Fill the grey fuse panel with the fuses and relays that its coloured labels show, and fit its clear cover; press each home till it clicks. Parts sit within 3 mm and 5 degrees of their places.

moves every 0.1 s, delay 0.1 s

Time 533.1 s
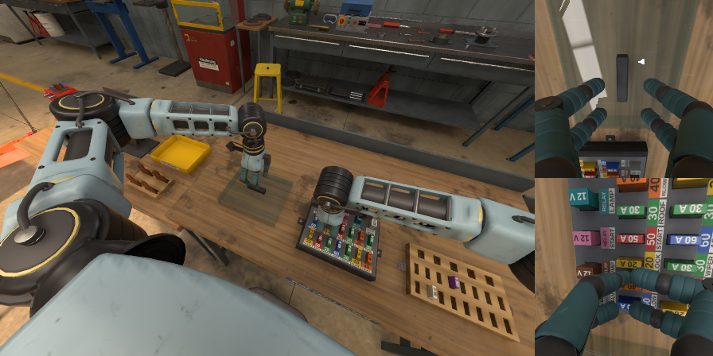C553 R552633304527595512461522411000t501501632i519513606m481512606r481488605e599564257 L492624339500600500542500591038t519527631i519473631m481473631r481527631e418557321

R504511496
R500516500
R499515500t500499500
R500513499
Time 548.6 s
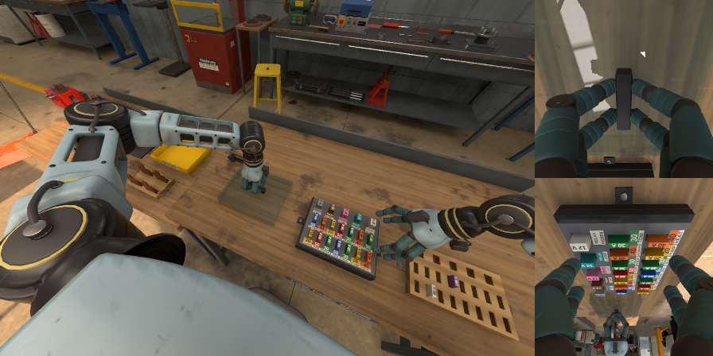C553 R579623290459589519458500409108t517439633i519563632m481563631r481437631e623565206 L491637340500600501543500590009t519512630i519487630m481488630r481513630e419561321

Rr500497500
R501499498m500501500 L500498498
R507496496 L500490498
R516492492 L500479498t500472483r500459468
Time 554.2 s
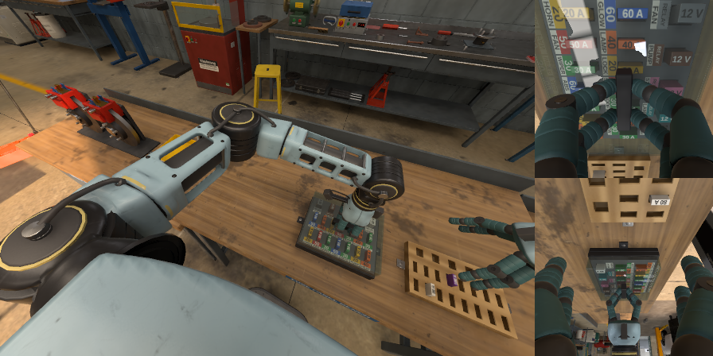C552 R612609276459589519458500409112t518434631i519566631m481566631r481434631e622559191 L558630301500600500542500591009t519512629i519488630m481488630r481513630e485563321

L499500501t500469479
L499497501
hold
L498497501
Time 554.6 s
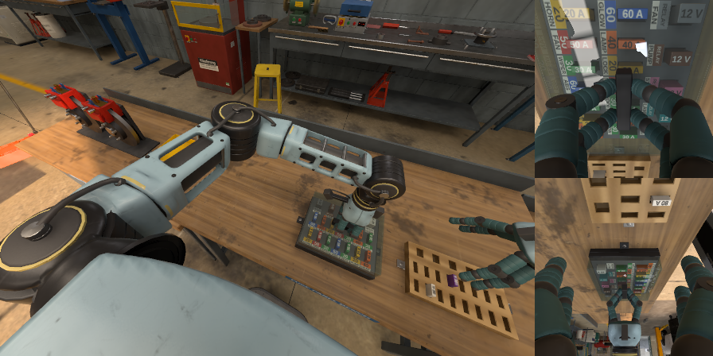C553 R612609276459589519458500409112t518434631i519566631m481566631r481434631e621559190 L557630300500600500542501591009t519512629i519488630m481488630r481512630e484562321

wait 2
L499499501500500500500t500475486i500537474m500537474r500463474
Lt500491497i500514494m500514494r500486494
R498499500 L499500501t500501500i500499500m500499500r500501500
Lt500503500i500497500m500497500r500503500
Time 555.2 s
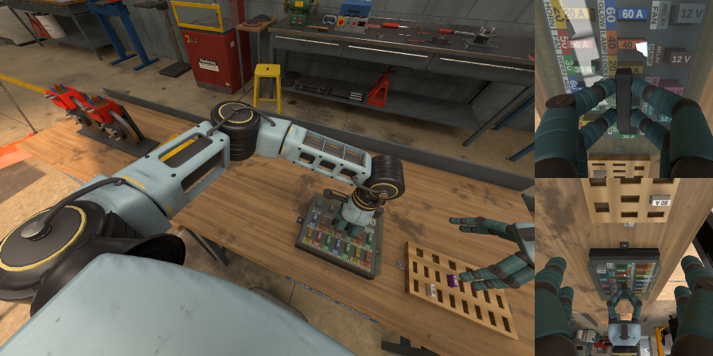C553 R611609276459589519458500409112t518434631i519566631m481566631r481434631e621559190 L557630301500600499542501591010t519513630i519486631m481487631r481513630e484562321

Lt500505500i500496500m500496500r500505500
Lt500509501i500493500m500492500r500509500
Lt500507501i500492500m500492500
Li500494500m500494500
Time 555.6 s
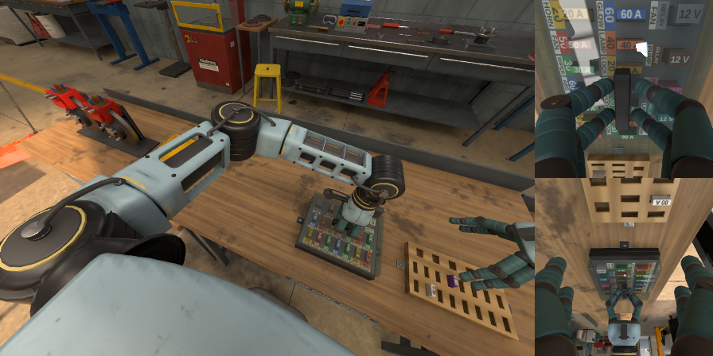C553 R611609276459589519458500409112t518434631i519566631m481566631r481434631e621559189 L557630301500600500542501591026t519521630i519479631m481479631r481521630e484562320

Li500498500m500498500
L498499499
hold
L498496499t500506500i500495500m500496500r500505500
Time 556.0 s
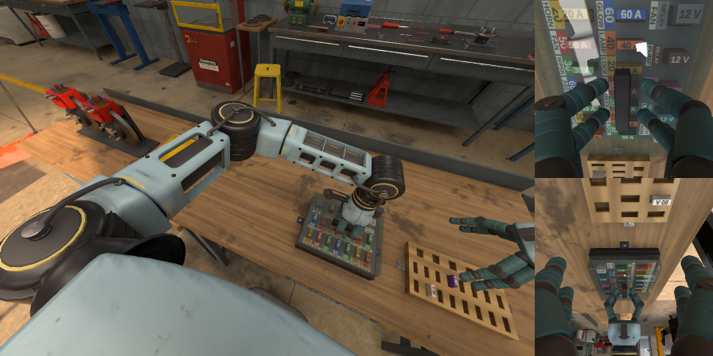C553 R611609276459589519458500409112t518434631i519566631m481566631r481434631e621559189 L557630301500600500542500591030t519522631i519477631m481476631r481523631e484562320

L498487499
L497475500m500496500
L489462502
L477453505
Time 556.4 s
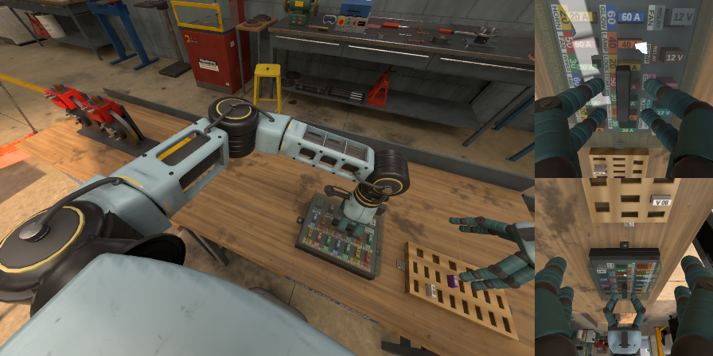C553 R611609276459589519458500409112t518434631i519566631m481566631r481434631e621559189 L556623301500600500542500591040t519528631i519472631m481473631r481528631e482559321

L460456509
L447465513
L439473516
L437476516
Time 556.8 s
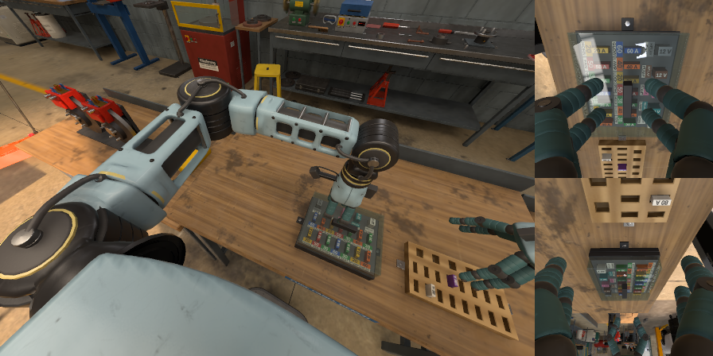C553 R611609276459589519458500409112t518434631i519566631m481566631r481434631e621559189 L538608306501600500542500591040t519528631i519472631m481472631r481528631e467552327

L437478516
L441480514
L452484511
L465489508
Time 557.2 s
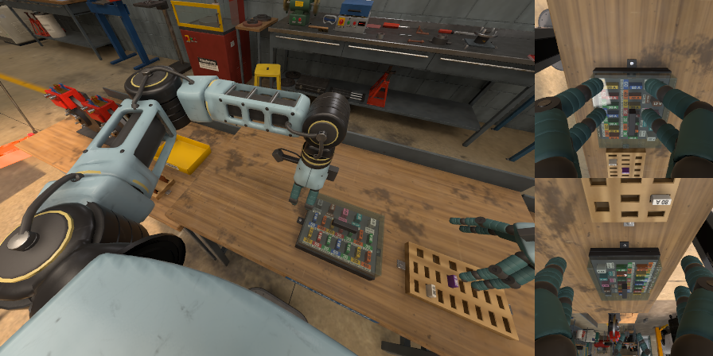C553 R612609276459589519458500409112t518434631i519566631m481566631r481434631e621559189 L521602310501600500542500591040t519528631i519472631m481472631r481528631e446550329

L480494505
hold
hold
hold
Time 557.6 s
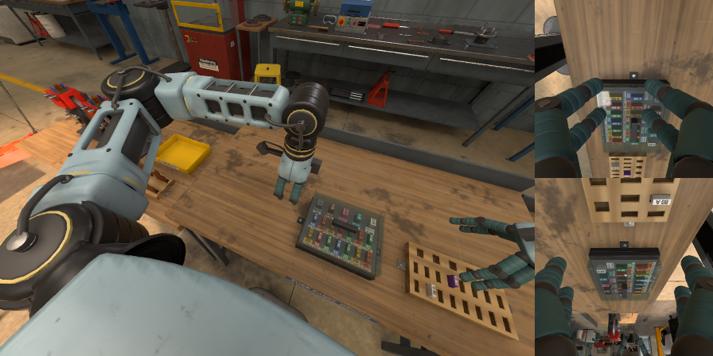C553 R612609276459589519458500409112t518434631i519566631m481566631r481434631e621559189 L516601312500600500542500591040t519528631i519472631m481472631r481528631e442550329

hold
hold
hold
hold
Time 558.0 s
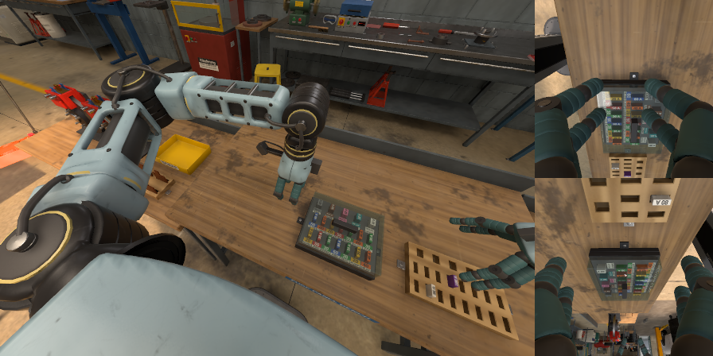C553 R612609276459589519458500409112t518434631i519566631m481566631r481434631e621559189 L516601312500600500542500591040t519528631i519472631m481472631r481528631e442550329

hold
hold
hold
hold
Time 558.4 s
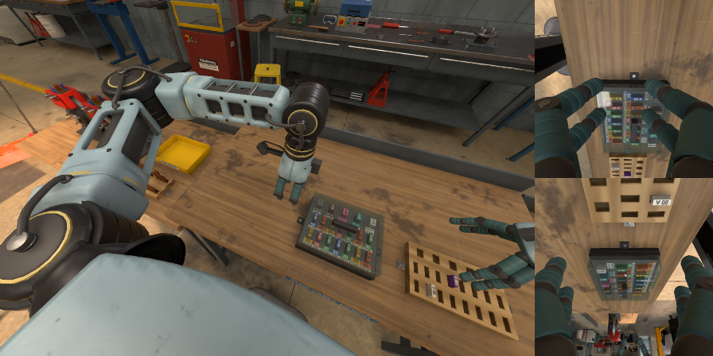C553 R612609276459589519458500409112t518434631i519566631m481566631r481434631e621559189 L516601312500600500542501591040t519528631i519472631m481472631r481528631e442550329

done
